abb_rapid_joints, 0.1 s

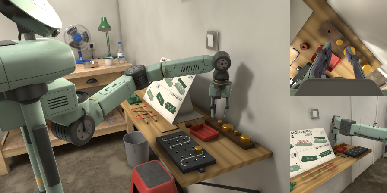R joints -21 103 85 72 87 98 101, 838 -151 92, 12 7 -99, 47 -88 0, 40. Torso joints 569. Base. Camera 32 -711 536, 54 76 -35, 80 -60 -6
MoveAbsJ [-20.9,103.1,84.6,71.8,86.8,98.0,100.8], vmax, fine, tool0;
g_MoveTo 39.8;
Set_torso [569.1];
Set_base [0.0,0.0,0.0];

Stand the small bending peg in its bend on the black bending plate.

MoveAbsJ [-20.2,102.4,85.5,69.7,88.0,96.8,101.8], vmax, fine, tool0;
Set_base [0.0,0.2,0.0];
